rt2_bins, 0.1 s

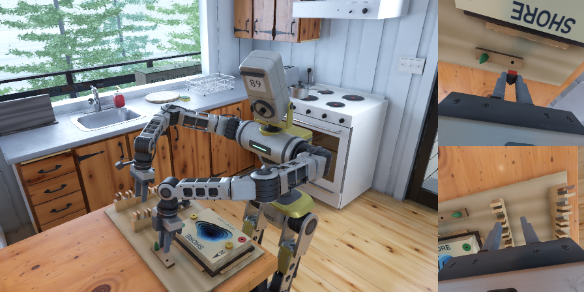R 541 -215 133, 21 0 -98, 0 -100 0, 40. L 588 36 85, 21 0 -98, 0 100 0, 20. Base. Camera 927 770 802, -56 -71 -42, -77 63 -3

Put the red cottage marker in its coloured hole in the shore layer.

0 128 128 128 128 128 128 162 128 128 136 128 128 128 255 128 128 128
